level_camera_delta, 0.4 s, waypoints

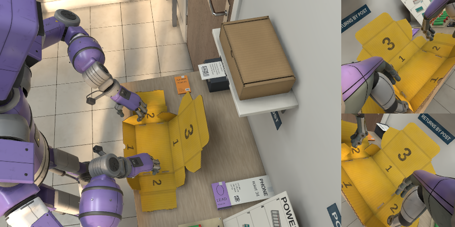R -116 1119 389, 1 100 -3, 88 1 47, 52, tips 15 13 125, 21 79 125, 4 81 125, -13 80 121. L -167 1110 598, -4 100 -7, -98 -2 20, 50, tips 15 -14 124, 21 -79 125, 4 -79 125, -12 -80 122. Base. Camera 1214, -1 88 48, 100 2 0

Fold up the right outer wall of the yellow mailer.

R538501442499470494471t500516500i500488500m500485500r500487500 L492517450507471506501t500500500i500499500m500500500r500499500 B500500500
